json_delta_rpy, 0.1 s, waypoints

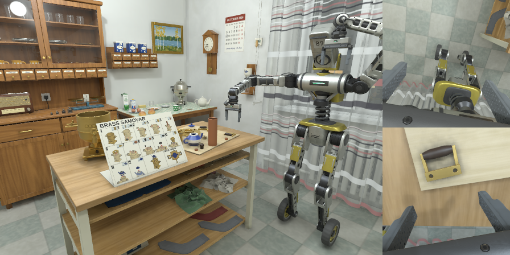R 420 -452 119, -1 0 -100, 27 -96 0, 90. L 307 147 528, 0 0 -100, 0 -100 0, 110. Base. Camera 1696 666 524, -59 -76 -27, -79 62 -1

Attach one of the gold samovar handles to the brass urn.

{"right": {"position": {"x": 4.0, "y": 1.9, "z": -32.0}, "rotation": {"roll": 0.0, "pitch": -0.3, "yaw": -0.1}}, "left": {"position": {"x": 0.2, "y": 1.1, "z": 0.3}}, "base": {"forward": -0.7, "left": 0.0, "turn_left": 0.0}}
